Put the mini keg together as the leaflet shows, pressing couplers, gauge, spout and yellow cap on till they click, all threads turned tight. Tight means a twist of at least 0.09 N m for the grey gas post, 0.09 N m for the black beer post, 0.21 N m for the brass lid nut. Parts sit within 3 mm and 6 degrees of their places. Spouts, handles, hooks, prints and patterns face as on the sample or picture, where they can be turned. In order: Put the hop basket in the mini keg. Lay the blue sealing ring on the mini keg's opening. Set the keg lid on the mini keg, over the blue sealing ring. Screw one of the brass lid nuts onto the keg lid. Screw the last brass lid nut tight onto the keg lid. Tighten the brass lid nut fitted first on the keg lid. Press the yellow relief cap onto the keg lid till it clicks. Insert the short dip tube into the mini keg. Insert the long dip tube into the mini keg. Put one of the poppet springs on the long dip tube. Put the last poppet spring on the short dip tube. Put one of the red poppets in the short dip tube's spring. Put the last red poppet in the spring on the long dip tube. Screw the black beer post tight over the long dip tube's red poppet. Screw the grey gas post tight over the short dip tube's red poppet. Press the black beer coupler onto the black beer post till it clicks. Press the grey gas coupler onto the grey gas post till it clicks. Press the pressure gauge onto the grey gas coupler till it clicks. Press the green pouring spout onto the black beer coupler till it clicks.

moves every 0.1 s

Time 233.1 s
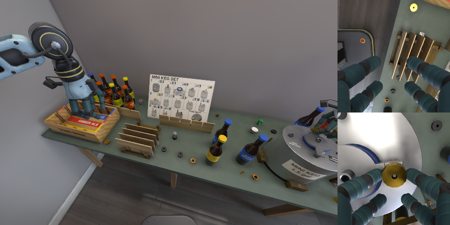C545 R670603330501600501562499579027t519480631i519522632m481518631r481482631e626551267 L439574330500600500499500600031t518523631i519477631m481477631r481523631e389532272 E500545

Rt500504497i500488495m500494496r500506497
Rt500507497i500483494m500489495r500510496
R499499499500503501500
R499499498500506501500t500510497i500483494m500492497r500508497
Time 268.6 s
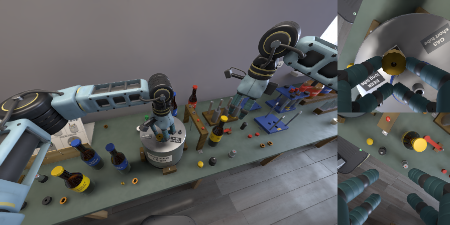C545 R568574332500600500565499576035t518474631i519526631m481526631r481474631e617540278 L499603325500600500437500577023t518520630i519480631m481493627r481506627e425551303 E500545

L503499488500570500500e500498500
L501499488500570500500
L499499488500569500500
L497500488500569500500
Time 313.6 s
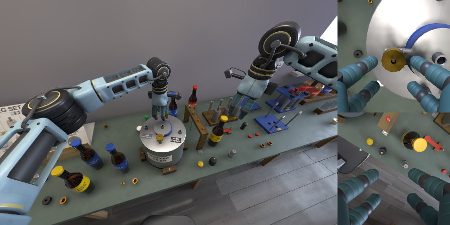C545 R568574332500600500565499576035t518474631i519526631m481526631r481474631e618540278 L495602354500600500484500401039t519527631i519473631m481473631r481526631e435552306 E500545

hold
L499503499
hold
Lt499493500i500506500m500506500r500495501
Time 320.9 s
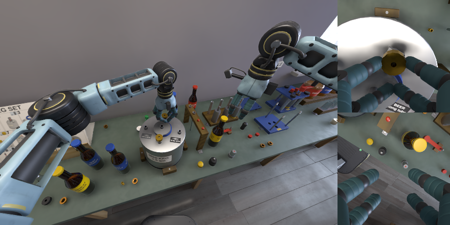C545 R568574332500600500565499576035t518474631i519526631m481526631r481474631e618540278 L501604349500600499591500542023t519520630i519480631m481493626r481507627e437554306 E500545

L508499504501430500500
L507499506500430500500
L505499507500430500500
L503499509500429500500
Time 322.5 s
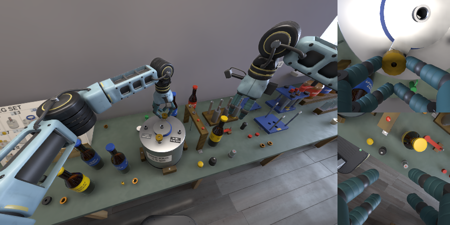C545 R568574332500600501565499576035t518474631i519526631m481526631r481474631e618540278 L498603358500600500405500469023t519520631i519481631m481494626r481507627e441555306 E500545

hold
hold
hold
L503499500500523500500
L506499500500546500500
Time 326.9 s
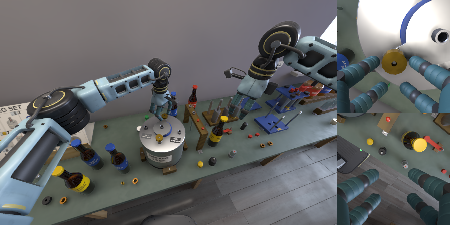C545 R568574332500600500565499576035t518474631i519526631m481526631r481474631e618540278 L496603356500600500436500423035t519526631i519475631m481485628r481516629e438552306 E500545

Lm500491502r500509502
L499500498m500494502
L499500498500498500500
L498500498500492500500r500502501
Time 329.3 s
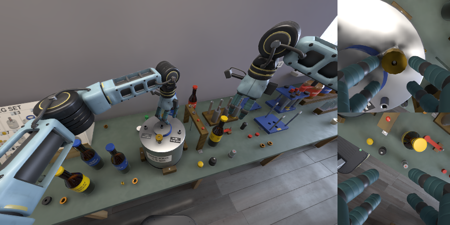C545 R568574332500600500565499576035t518474631i519526631m481526631r481474631e617540278 L503604350500600500560500580035t519526631i519474631m481474631r481526631e440553306 E500545

hold
hold
L498499500
Lt500494500i500507500m500506500r500493500
L498500500t500497500i500503500m500502500r500497500
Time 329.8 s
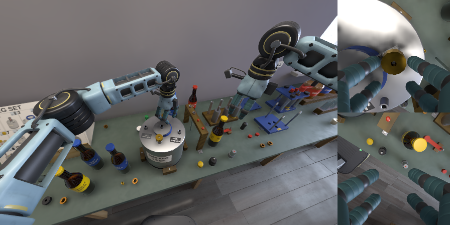C545 R568574332500600500565499576035t518474631i519526631m481526631r481474631e617540278 L503603350500600500560500580030t519523631i519477631m481477631r481523631e440553306 E500545

Lt500494498i500510497m500509497r500490497
Lt500495500i500506500m500505500r500494500
Lt500501500i500501500
L499499499i500499500m500502501r500497501
Lm500504500
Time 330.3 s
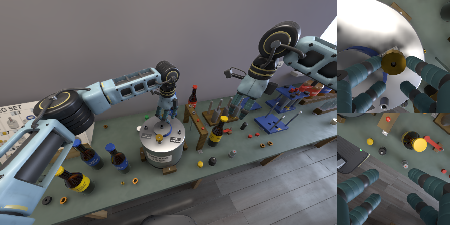C545 R568574332500600501565499576035t518474631i519526631m481526631r481474631e618540278 L503604351500600500560500580028t519522631i519478631m481483631r481516631e440553306 E500545

Lt500496499i500507498m500504499r500495498
Lt500490498i500516495m500511496r500488495
Lt500486495i500523491m500517492r500482491
Lt500487495
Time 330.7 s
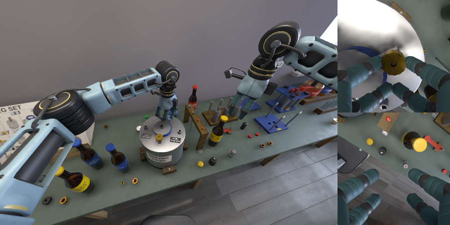C545 R568574332500600500565499576035t518474631i519526631m481526631r481474631e618540278 L503604351500600500560500580023t519519630i519480631m481493627r481505627e440553306 E500545

L499499499500503500500t500486495i500523491m500511495r500490495
L498499498500508500500
L496499497500521500500
L495499495500534500500
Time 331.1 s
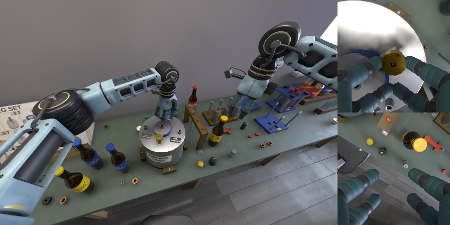C545 R568574332500600500565499576035t518474631i519526631m481526631r481474631e617540278 L502604350500600500571500570022t519519630i519481631m481493627r481505627e440553306 E500545

L493499495500543500500
L493499495500545499500
L494499497500533499500
hold
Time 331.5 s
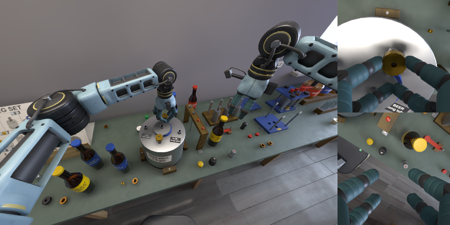C545 R568574332500600500565499576035t518474631i519526631m481526631r481474631e618540278 L500604349500600500595500532022t520519630i519481631m481493627r481505627e437553306 E500545

hold
hold
hold
L498499498500507500500t499484494i500526488m500513493r500487493
L497499498500514500500t499476489i500537479m500524484r500476484
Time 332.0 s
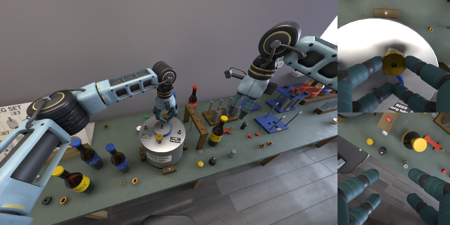C545 R568574332500600500565499576035t518474631i519526631m481526631r481474631e617540278 L500604349500600500596500528022t520519630i519481631m481493627r481505627e437553306 E500545

L496499498501519500500t499474488i500539477m500525483r500475483
L496499498501520500500i500539476m500526482r500475482
L497499498500515500500
L498499499500508500500
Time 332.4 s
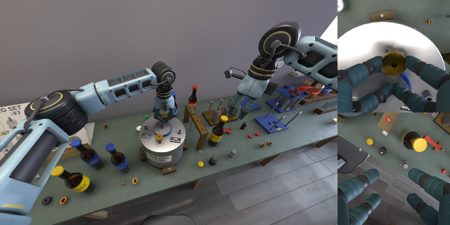C545 R568574332500600500565499576035t518474631i519526631m481526631r481474631e618540278 L499604349500600500600500508021t520519630i519482631m481494627r481504626e436553306 E500545

hold
hold
hold
L498499499500508500500
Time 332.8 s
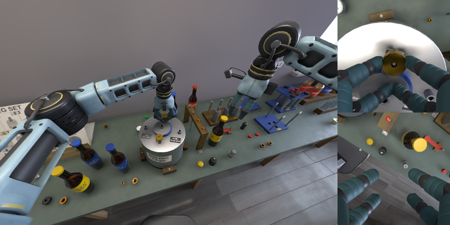C545 R568574332500600501565499576035t518474631i519526631m481526631r481474631e618540278 L499604349500600500600500506021t520519630i519482631m481494627r481504626e436553306 E500545

L496499499500515500500
L496499499500519500500
L496499499500520500500
L496499499500515500500
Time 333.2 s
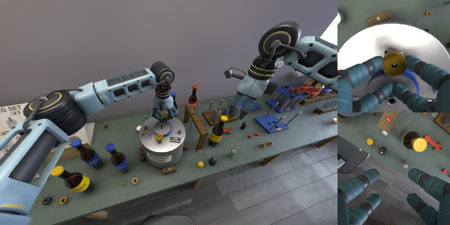C545 R568574332500600500565499576035t518474631i519526631m481526631r481474631e617540278 L498604349500600500599500486021t520519630i519482631m481494627r481504626e435553306 E500545

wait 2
Li501539476
Li501539476
Li502539476
L498499498501504499500t498470484i501544470m500530477r500471477
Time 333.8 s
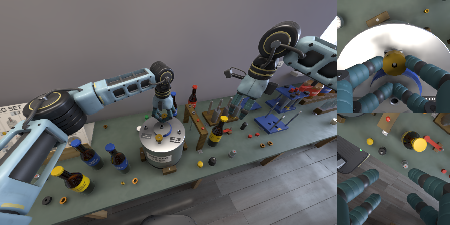C545 R568574332500600500565499576035t518474631i519526631m481526631r481474631e617540278 L498604349500600500598500482021t520519630i519482631m481494627r481504626e435553306 E500545

L498499498501508499500t498469483i502545468m500531475r500470475
L497499499500512500500i502545468m500532475
L497499499500515500500i502545468r500470475
L497499498500513500500i502545468
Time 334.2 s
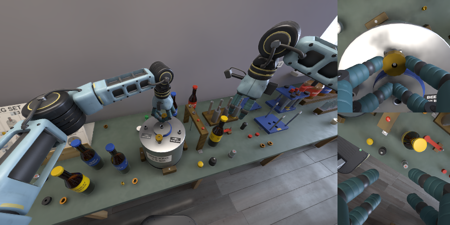C545 R568574332500600500565499576035t518474631i519526631m481526631r481474631e617540278 L498604349500600500596500472021t520519630i519482631m481494627r481503626e434553305 E500545

L497499498500509500500i502545468
Li502545468
Li502545468
Li502545468
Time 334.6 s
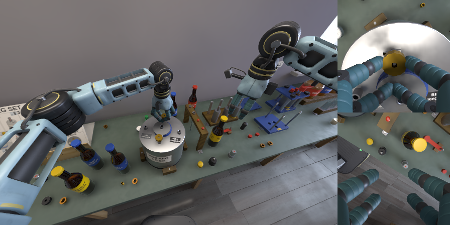C545 R567574332500600500565499576035t518474631i519526631m481526631r481474631e617540278 L497604349500600500594500465021t520519630i519482631m481494627r481504626e434553305 E500545

Li502545468
Lt499476489i502537479m500525483r500476483
Lt499491497i501514495m500509495r500491495
Lt500501500i500499500m500499500r500501500
Lt500503500i500497500m500497500r500503500
Lt500504500i500495500m500496500r500505500
Lt499508500i500492500m500486502r500516503
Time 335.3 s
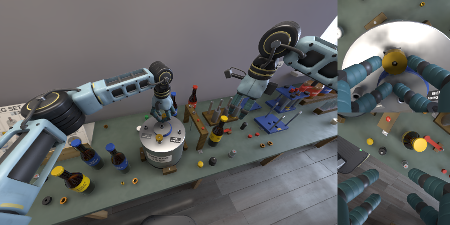C545 R568574332500600501565499576035t518474631i519526631m481526631r481474631e618540278 L497604349500600500593500464030t520523630i519477631m481490628r481508627e434553306 E500545

Lt499509501i500494500m500485503r500517504
Lt499503501i500497500m500487503r500515503
Lt499499501m500492502r500509502
Lt499497500r500505501
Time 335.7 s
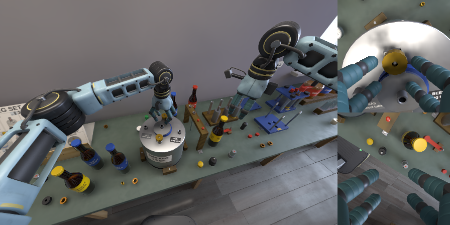C545 R568574332500600500565499576035t518474631i519526631m481526631r481474631e618540278 L497604349500600500593500464039t519528631i519473631m481475631r481525631e434553305 E500545

hold
Lm500498500r500502500
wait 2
L499488499t500509500i500491500m500491500r500509500
L500479501500497500500m500491500r500509500
L503481508500488500500
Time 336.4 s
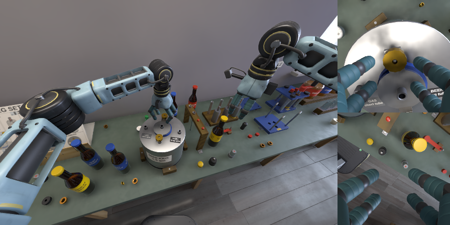C545 R568574332500600500565499576035t518474631i519526631m481526631r481474631e618540278 L497601349500600500594500465050t518533631i519467631m481468631r481532631e435552305 E500545

L505493515500479500500
L504508514500481500500
L502518508
L499524502
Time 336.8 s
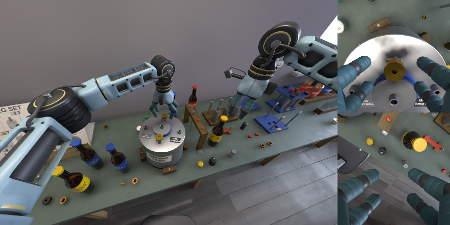C545 R568574332500600500565499576035t518474631i519526631m481526631r481474631e617540278 L499601354500600499599500484055t518536631i519464631m481465631r481535631e439552306 E500545

L499525498
L498519495
L498511492
L498504491
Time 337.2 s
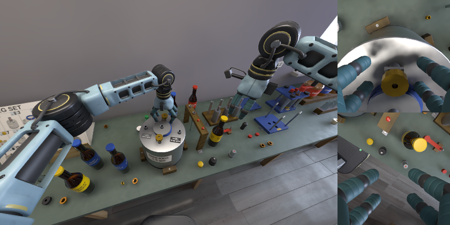C545 R568574332500600501565499576035t518474631i519526631m481526631r481474631e618540278 L499608353500600499599500484056t518536631i519464631m481464631r481535631e438555306 E500545

L498501491
L498500491
L498500490
hold
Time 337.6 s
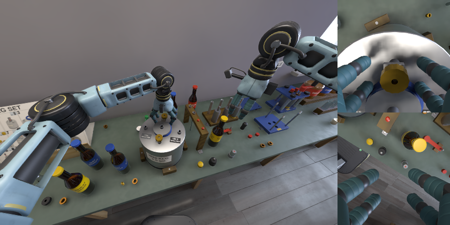C545 R568574332500600500565500576035t518474631i519526631m481526631r481474631e617540277 L499608350500600500599500485056t518536631i519464631m481464631r481536631e436555305 E500545

L498500492500501500500
hold
hold
hold
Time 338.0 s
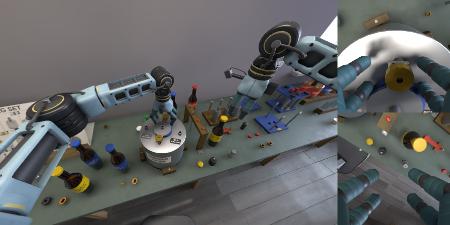C545 R567574332500600500565500576035t518474631i519526631m481526631r481474631e617540277 L498608350500600500599500486056t518536631i519464631m481464631r481539631e435555305 E500545

Lr500496501
Lr500495501
L498500497r500494501
L498500501r500493500
L499499506
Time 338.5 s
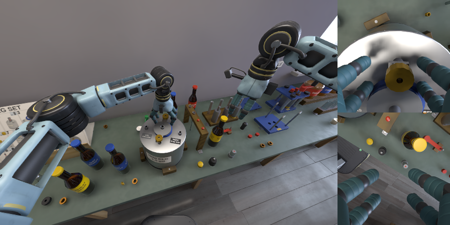C545 R567574332500600500565499576035t518474631i519526631m481526631r481474631e617540278 L499608350501600500599499485056t518536631i519464631m481464631r481539631e435555305 E500545

L499492507r500493500
L499483507r500492500
L499474503
L499469498r500499500
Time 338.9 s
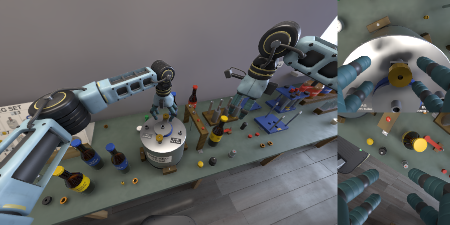C545 R568574332500600500565499576035t518474631i519526631m481526631r481474631e618540278 L499603353500600500599500484056t518536631i519464631m481464631r481532632e438553306 E500545

L498466488r500503500
L496465479
L494465472
L494467468
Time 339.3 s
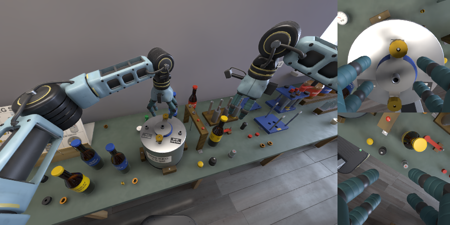C545 R568574332500600500565500576035t518474631i519526631m481526631r481474631e617540278 L498592347500600500599500484056t518536631i519464631m481464631r481535632e434548305 E500545

L495471469
L496477474
L497485483
hold
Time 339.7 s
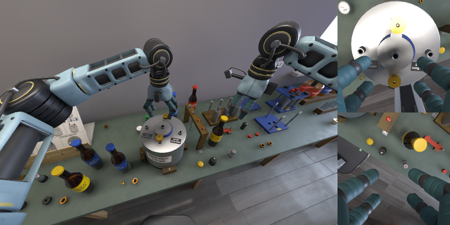C545 R568574332500600500565499576035t518474631i519526631m481526631r481474631e618540278 L497584338500600500599500484056t518536631i519464631m481464631r481535631e430545304 E500545

hold
hold
hold
L499509498500490500500t500512500i500488500m500488500r500512500
L500518498500480500500t500515500i500485500m500484500r500516500
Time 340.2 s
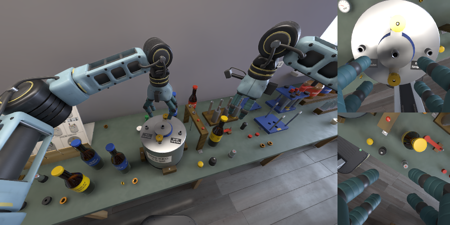C545 R568574332500600500565499576035t518474631i519526631m481526631r481474631e618540278 L497584338500600500599500487061t518539631i519462631m481462631r481537632e430545304 E500545

L500527498500471500500i500487500m500487500
L500529498500468500500
L500530498500469500500
L500529498500474500500
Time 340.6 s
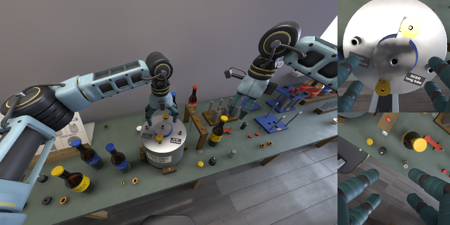C545 R568574332500600500565499576035t518474631i519526631m481526631r481474631e618540278 L497594338500600500598500522085t518550631i519450631m481450631r481550632e429549304 E500545

L500527497500482500500
L500524498
L500521499
L499519499
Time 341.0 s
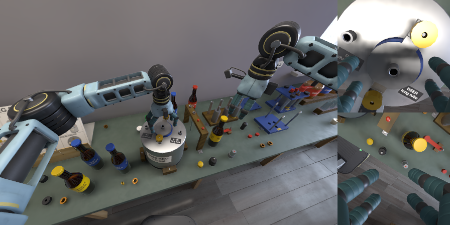C545 R568574332500600501565499576035t518474631i519526631m481526631r481474631e618540278 L498602338500600499593501537085t518551631i519449631m481450631r481551632e429553304 E500545

L499516499
L499513498t500494500i500505500m500505500r500496500
L499508498t500488500i500511500m500511500r500489500
L499504499i500511500m500511500
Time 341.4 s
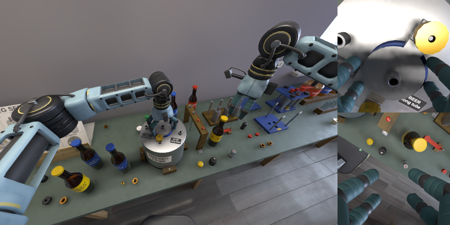C545 R568574332500600500565499576035t518474631i519526631m481526631r481474631e618540278 L498607337500600499593500537077t518547631i519454631m481454631r481547632e429555304 E500545

Lt500499500i500500499m500501500r500501500
Lt500490500i500513500m500513500r500487500
Lt500480499i500527497m500527497r500473497
L498501499500500500500t500473496i500536493m500536492r500463493
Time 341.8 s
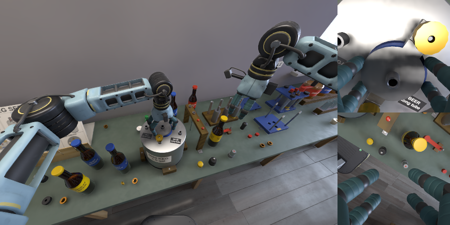C545 R568574332500600501565499576035t518474631i519526631m481526631r481474631e617540278 L498607338500600500593500537071t518545631i519458631m481458632r481545631e428555304 E500545

Li500535492m500535492r500463493
Lt500474496i500535492m500536491r500463492
Lt500474496i500536492
hold
hold
hold
hold
hold
Lt500474496
hold
hold
hold
hold
hold
hold
hold
hold
hold
hold
Lm500536491
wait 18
L499501499500497500500
L499501499500493500500
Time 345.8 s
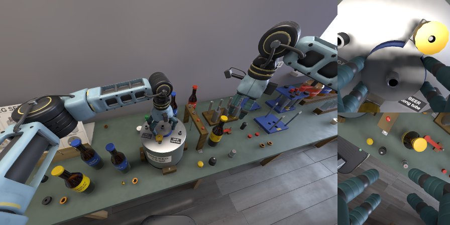C545 R568574332500600501565499576035t518474631i519526631m481526631r481474631e617540278 L497608338500600500593500537068t519543630i519459631m481459631r481543631e428555304 E500545

L499501499500489500500
L499501499500485500500t500474496i500536491r500463492
L499501499500481500500
L499500498500478500500m500537491
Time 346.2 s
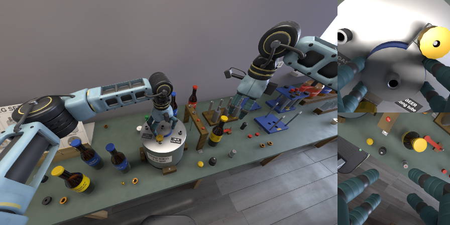C545 R568574332500600500565499576035t518474631i519526631m481526631r481474631e618540278 L498608338500600500587500549066t518542630i519460631m481459631r481542631e429555304 E500545

L499500499500476500500
L500500498500476500500
L501500499500478500500
L501500499500481500500
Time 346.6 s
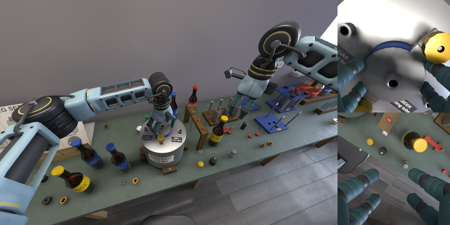C545 R568574332500600501565499576035t518474631i519526631m481526631r481474631e618540278 L497608337500600500575500566067t518542630i519459631m481457631r481541631e429556304 E500545

L501500499500484500500
L502500499500486500500
hold
Li500536492r500465492
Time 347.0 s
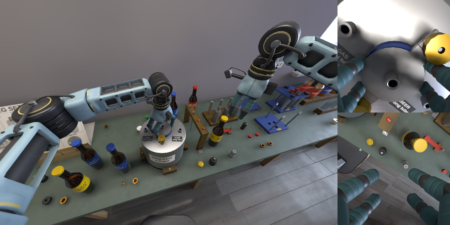C545 R568574332500600500565499576035t518474631i519526631m481526631r481474631e618540278 L497608337500600500570500571067t517542630i519459631m481457631r481541631e429556304 E500545

Lt501482499i500526496m500529496r500475496
Lt501497501i500506500m500509500r500494500
Lt501507501i500492500m500494500r500508500
Lt501509501i500491500m500493500r500510500
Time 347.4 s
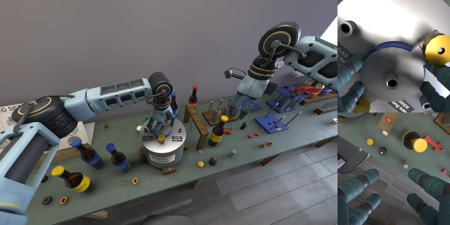C545 R568574332500600500565499576035t518474631i519526631m481526631r481474631e618540278 L497608338500600500569500572073t517545631i519456631m481454631r481543631e429556304 E500545

Lt502508500i500491500m500494500r500511499
Lt502506500i500495500m500496500r500506500
Lt501504499i500499500r500502500
Lr500499500
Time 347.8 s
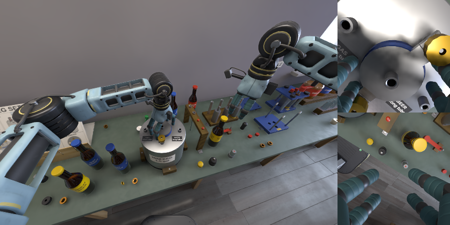C545 R568574332500600500565499576035t518474631i519526631m481526631r481474631e618540278 L497608337500600500565501576090t519554631i519448631m481446631r481552631e429556304 E500545

Lt500500499m500501500r500499500
Lt500499500
Lt500498500m500502500
Lm500502500
Lt500498500m500502500
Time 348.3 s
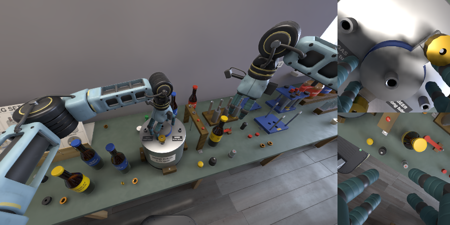C545 R568574332500600500565499576035t518474631i519526631m481526631r481474631e618540278 L497608337500600500565501576088t519553631i519449631m481447631r481551631e429556304 E500545

Lm500503500
L499496498501504499500t500498501
L498490498501512499500t500498501
L498479498500515500500
L498466499500511500500
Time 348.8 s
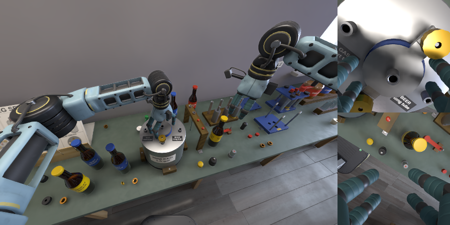C545 R568574332500600500565499576035t518474631i519526631m481526631r481474631e618540278 L497605337500600500572500569086t519551631i519449631m481449631r481551631e428555304 E500545

L498457499m500500501
L499453499
L499455498m500499500
L499462499
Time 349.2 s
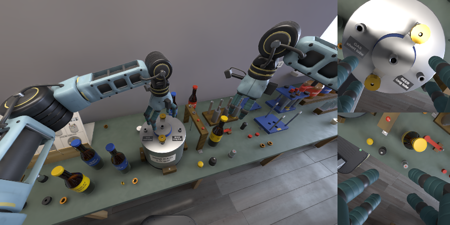C545 R568574332500600500565499576035t518474631i519526631m481526631r481474631e618540278 L497590337500600500575500566086t519551631i519449631m481449631r481551631e429548304 E500545

L499473499
L499485499
hold
L499498499
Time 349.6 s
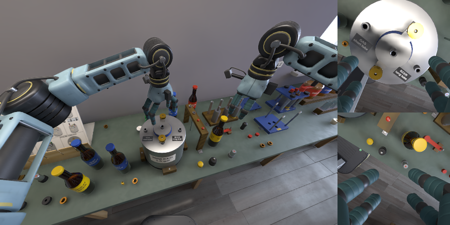C545 R568574332500600500565499576035t518474631i519526631m481526631r481474631e617540278 L497583337500600500575500566086t519551631i519449631m481449631r481551631e430545304 E500545

hold
hold
R496510496500507500500t500499500i500501500m500502500r500499500 L488498497
R492521493500515500500 L476496495
R487535490500524500500m500501500 L462493493e467493489
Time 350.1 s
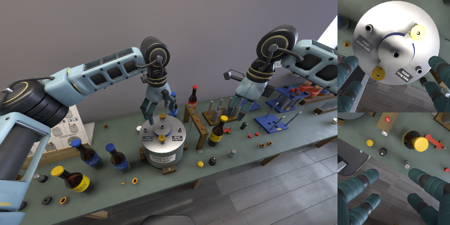C545 R567577331500600501570499571036t518474631i519526631m481527631r481474631e618541278 L494583337500600500575500566086t519551631i519449631m481449631r481551631e427545303 E500545

R483544488500530500500i500501500 L452492492e459487483
R481550486500533500500 L446491491
R481553485500535500500 L443490490
R481554485500536500500 L442490490
